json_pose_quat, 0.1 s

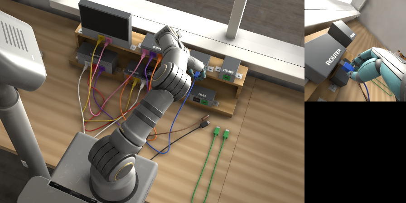R 562 -87 919, 9 -7 -99, -3 -100 7, 8, tips 13 29 104, 20 51 105, 6 48 104. Base. Camera -395 -268 2160, 53 19 -83, 39 -92 4
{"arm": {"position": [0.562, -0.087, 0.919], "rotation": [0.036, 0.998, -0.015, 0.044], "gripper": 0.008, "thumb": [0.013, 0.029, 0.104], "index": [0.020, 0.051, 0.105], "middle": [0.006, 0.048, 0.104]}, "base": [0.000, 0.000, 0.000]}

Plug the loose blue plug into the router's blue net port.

{"arm": {"position": [0.569, -0.085, 0.919], "rotation": [0.037, 0.998, -0.015, 0.045], "gripper": 0.000, "thumb": [0.015, 0.048, 0.096], "index": [0.018, 0.040, 0.101], "middle": [0.005, 0.039, 0.100]}}
